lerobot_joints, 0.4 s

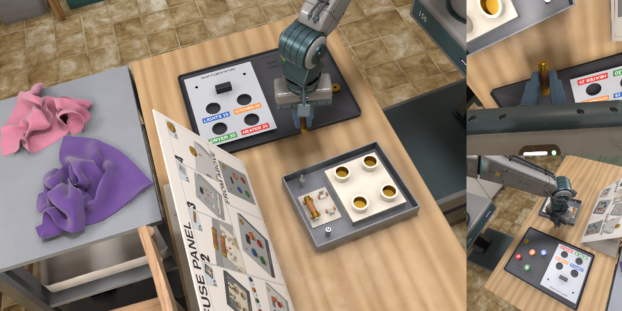R joints -4 42 20 83 -15 57 -45, 623 170 105, 0 1 -100, 95 -31 -1, 13. Torso joints 480. Camera 906 787 999, -11 -55 -83, -93 34 -11
{"j1.pos": -4.1, "j2.pos": 42.4, "j3.pos": 19.5, "j4.pos": 83.0, "j5.pos": -15.1, "j6.pos": 57.3, "j7.pos": -44.9, "grip.pos": 12, "t1.pos": 480.0}

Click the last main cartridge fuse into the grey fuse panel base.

{"j1.pos": -12.9, "j2.pos": 49.7, "j3.pos": 21.5, "j4.pos": 70.7, "j5.pos": -18.0, "j6.pos": 62.7, "j7.pos": -47.6, "grip.pos": 0, "t1.pos": 480.0}
